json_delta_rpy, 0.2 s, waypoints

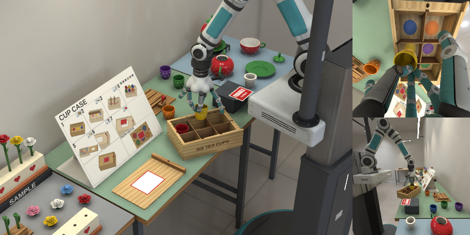R 407 210 141, -2 7 -100, -26 96 7, 2, tips 0 -7 147, 89 -29 145, 7 8 148, -6 8 147, -100 -33 140. Base. Camera -849 1550 1435, 58 -56 -59, -70 -71 -1

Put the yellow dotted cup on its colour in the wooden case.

{"arm": {"position": {"x": -6.9, "y": 6.3, "z": -14.3}, "rotation": {"roll": 0.7, "pitch": 0.4, "yaw": 7.0}, "grip": 0.00, "thumb": {"thumb_x": 1.0, "thumb_y": 12.0, "thumb_z": -7.0}, "index": {"index_x": -0.5, "index_y": 0.2, "index_z": 0.3}, "middle": {"middle_x": -7.0, "middle_y": -6.0, "middle_z": -5.0}, "ring": {"ring_x": 7.9, "ring_y": -10.3, "ring_z": -7.1}, "little": {"little_x": -0.6, "little_y": -0.1, "little_z": -0.2}}, "base": {"forward": 0.0, "left": 0.1, "turn_left": 0.0}}
